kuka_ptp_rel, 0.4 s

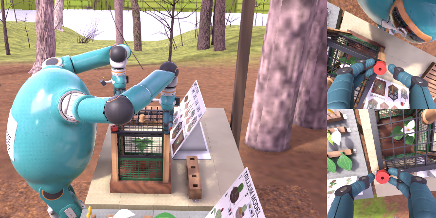R joints 78 109 -47 119 -65 98 159, 329 -393 300, 0 0 -100, 55 84 0, 29, tips 0 -23 145, 12 23 146, -12 22 146. L joints 114 17 -55 106 -74 103 -158, 241 -105 301, -1 0 -100, 9 100 0, 29, tips 0 23 145, 12 -23 147, -12 -24 147. Torso joints 470. Base. Camera -314 -1575 974, 43 81 -40, 89 -46 2

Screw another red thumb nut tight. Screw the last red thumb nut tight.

R: PTP_REL {A1 -0.95, A2 -0.78, A3 0.77, A4 -0.69, A5 -0.40, A6 0.35, A7 -48.20}
R: GRIP(38.1)
R: SET_thumb({thumb_x 0.0, thumb_y -1.3, thumb_z 0.0})
R: SET_index({index_x 0.0, index_y 1.5, index_z 0.0})
R: SET_middle({middle_x 0.0, middle_y 1.9, middle_z 0.0})
L: PTP_REL {A1 7.10, A2 4.05, A3 -7.72, A4 0.10, A5 5.52, A6 -8.90, A7 45.79}
L: GRIP(37.6)
L: SET_thumb({thumb_x 0.0, thumb_y 2.3, thumb_z 1.1})
L: SET_index({index_x 0.0, index_y -1.3, index_z 0.0})
